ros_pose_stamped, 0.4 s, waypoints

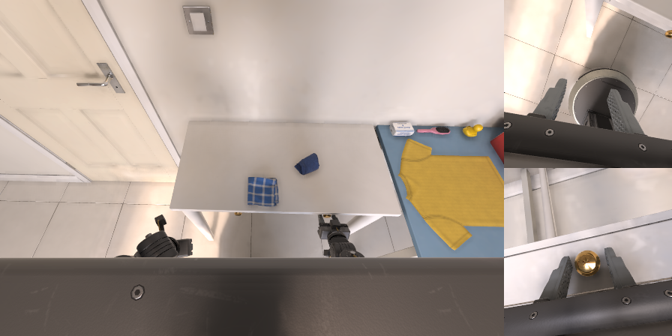R 416 -328 684, 82 -4 -57, 4 100 0, 47. L 252 239 862, 20 5 -98, 13 -99 -3, 59. Base. Head 0 60. Camera 117 0 1626, 50 0 -87, 0 -100 0
right_pose: {position: {x: 0.4161, y: -0.3285, z: 0.6838}, orientation: {x: 0.020, y: 0.887, z: -0.010, w: 0.462}}
right_gripper: {position: 0.0475}
left_pose: {position: {x: 0.2518, y: 0.2387, z: 0.8616}, orientation: {x: -0.992, y: -0.063, z: -0.104, w: 0.020}}
left_gripper: {position: 0.0592}
base: {forward: 0.0000, left: 0.0000, turn_left: 0.000}
head: {pan: 0.000, tilt: 1.046}

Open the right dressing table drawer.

right_pose: {position: {x: 0.4139, y: -0.3288, z: 0.6836}, orientation: {x: 0.019, y: 0.888, z: -0.010, w: 0.460}}
right_gripper: {position: 0.0001}
left_pose: {position: {x: 0.2519, y: 0.2388, z: 0.8616}, orientation: {x: -0.992, y: -0.063, z: -0.104, w: 0.020}}
